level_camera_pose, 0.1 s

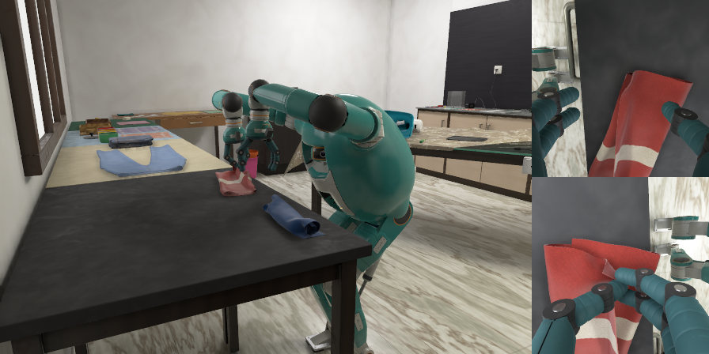R -112 306 1454, 5 100 3, 94 -5 34, 0, tips 0 -2 141, 12 3 143, -12 3 143. L -32 264 1236, -6 100 -3, -92 -7 -39, 84, tips 0 52 145, 12 -49 146, -12 -50 146. Base. Camera 1188, -1 24 97, 100 2 0
R472577614505600503594495534000t500500500i500500500m500500500 L492566559494600497408493461084t500500500i500500500m500500500 B500500500

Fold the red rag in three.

R475577614496600500595504531000t500521486i500482490m500483490 L492566559494600497408493461085
